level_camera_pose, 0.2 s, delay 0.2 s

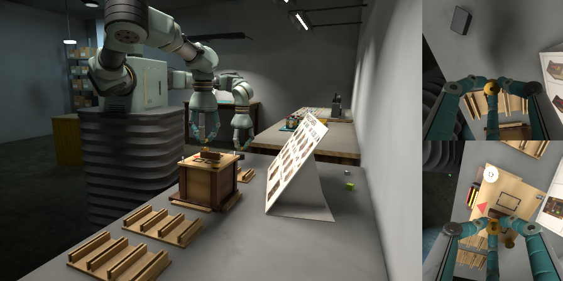R -24 181 853, 0 100 0, 82 0 -57, 20, tips 0 -17 146, 17 10 147, -16 9 146. L 136 288 1172, 0 100 0, 99 0 -11, 20, tips 0 17 146, 16 -10 146, -17 -9 146. Base. Camera 387, 0 22 98, 100 -1 0
R494545463500600500582500443020t500500500i500500500m500500500 L534572543500600500599500489020t500500500i500500500m500500500 B500500500

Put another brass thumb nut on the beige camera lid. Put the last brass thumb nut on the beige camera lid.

R494545464500600500582500443005t500515493i480487488m519492491 L534572544500600500599500489005t499481490i476512485m528514481 B504525411
